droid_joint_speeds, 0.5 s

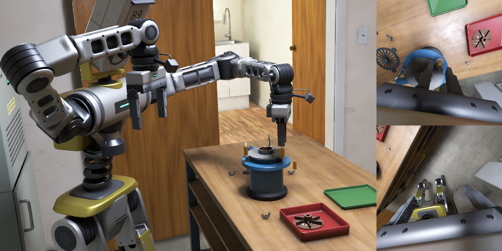R joints 144 48 -104 119 -47 97 -111, 296 -171 1224, 0 0 -100, 0 -100 0, 110. L joints 104 47 -101 86 -81 90 48, 500 263 1056, 0 0 -100, 16 -99 0, 30. Torso joints 461. Base. Camera 910 -1142 1497, -45 86 -25, 89 45 -6

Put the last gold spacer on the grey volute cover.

[0.00, 0.00, 0.00, 0.00, 0.00, 0.00, 0.00, 0.00, 0.00, 0.41, -0.10, -0.08, -0.08, -0.03, -0.49, 0.73, -0.001, 0.000, 0.000, 0.000]
